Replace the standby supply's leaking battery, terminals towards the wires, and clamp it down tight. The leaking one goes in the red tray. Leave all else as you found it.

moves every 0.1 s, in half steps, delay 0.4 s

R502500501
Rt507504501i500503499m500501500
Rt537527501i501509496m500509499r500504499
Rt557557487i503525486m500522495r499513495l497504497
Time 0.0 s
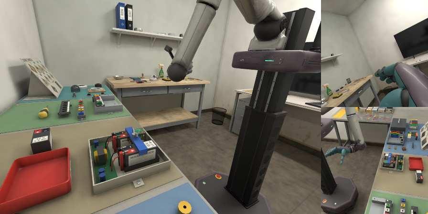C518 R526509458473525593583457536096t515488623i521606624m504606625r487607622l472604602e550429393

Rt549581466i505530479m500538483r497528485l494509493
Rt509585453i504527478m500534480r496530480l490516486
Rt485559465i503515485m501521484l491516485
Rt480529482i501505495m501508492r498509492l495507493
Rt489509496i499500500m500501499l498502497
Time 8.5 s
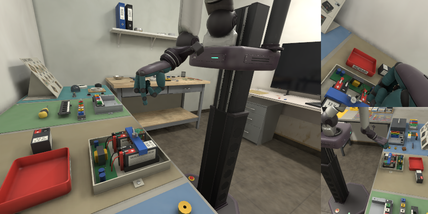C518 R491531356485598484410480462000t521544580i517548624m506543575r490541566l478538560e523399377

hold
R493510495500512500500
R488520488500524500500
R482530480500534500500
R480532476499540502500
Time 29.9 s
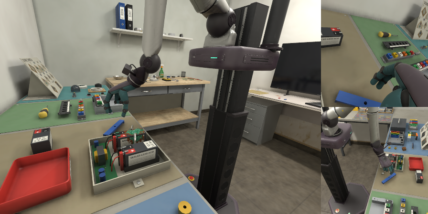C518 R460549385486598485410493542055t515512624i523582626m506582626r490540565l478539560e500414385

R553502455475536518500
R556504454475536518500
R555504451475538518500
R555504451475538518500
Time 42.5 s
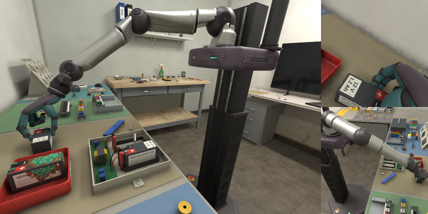C518 R407562357513597480418500443037t515521624i523573625m506572625r490540563l479540557e477462431

R536400502496482498500
R555392503497476497500
R573400502497470497500r499501499l500501498
R596430503497466497500
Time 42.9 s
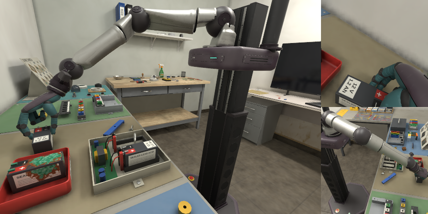C518 R407558357514597480418500443037t514521624i524572626m506572625r490540559l479540554e477456432

R618462503495464496500e518484570
R630486504495462496500r500501499e517500568
R633492503495460496500e517502559
R631494503497458497500e515502547
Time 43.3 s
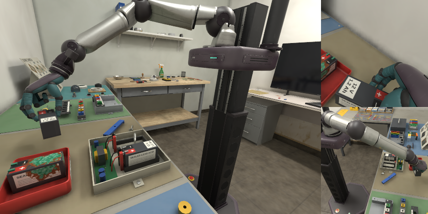C518 R417542357518597481427500431037t514521624i524572626m506572625r490541557l478541552e480444442

R627496501498456495500e512510540
R612496501499456497500e510518534
R597496501499454497500e505524524
R584496500499454497500
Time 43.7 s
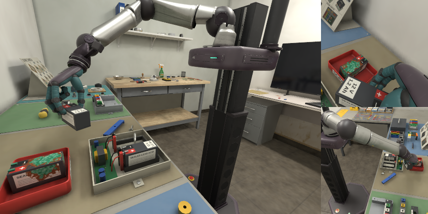C518 R439539358523596484445499417037t514521624i524572626m506572625r490542556l478542551e483442452

R578496500499452497500
R570496499499452497500
R561496499500452500500
R550498499500452500500
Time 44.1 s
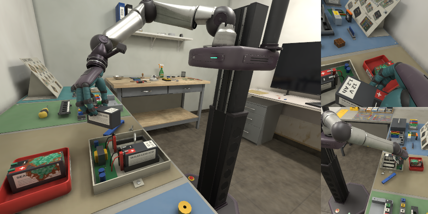C518 R456539358527596489466499406037t514521624i524572626m506572625r490542556l478542551e485444457

R539498499501452498500
R529498499501454498500
R520498500501454498500
R515502500500456500500
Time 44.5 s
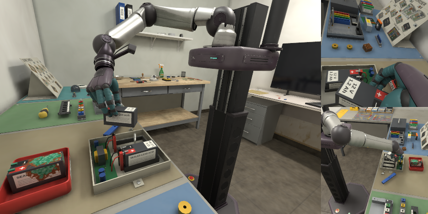C518 R469539358530596497494499400037t514521624i524572626m506572625r490542556l478542551e484448458

R512506498500458500500
R510512498500464500500
R507516499501472498500
R504512502e494528484
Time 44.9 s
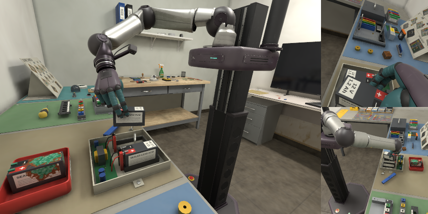C518 R474539358529595507525500403037t514521624i524572626m506572625r490542556l478542551e482453452

hold
hold
R502498501
R503496499500500500500
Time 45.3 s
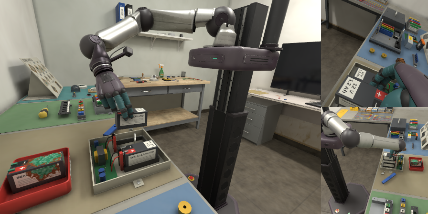C518 R476542358527596512543500410037t514521624i524572626m506572625r490542556l478542551e480456448

R503498499
R500506500
R500518500499500502500
R500532500
